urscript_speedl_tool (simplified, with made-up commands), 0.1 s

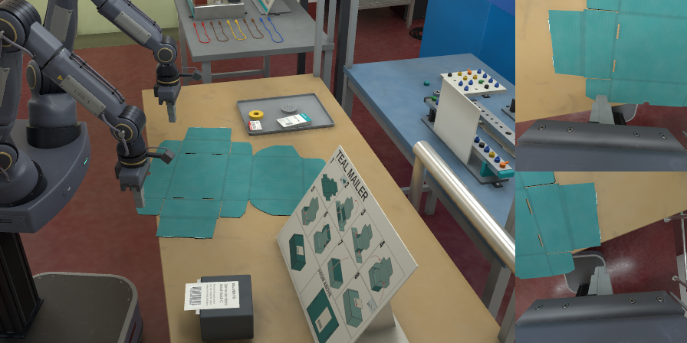R -295 866 1134, 0 100 0, -7 0 -100, 0. L -267 864 1562, 0 100 0, -7 0 -100, 0. Base. Camera 977, 0 56 83, 100 0 0

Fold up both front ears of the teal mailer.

right: speedl(in_tool([0.000, 0.000, 0.000, 0.00, 0.00, 0.00]), a=5)
right: rq_move(255)
left: speedl(in_tool([0.000, 0.000, 0.000, 0.00, 0.00, 0.00]), a=5)
left: rq_move(254)
set_base([-0.016, 0.165, 0.00])
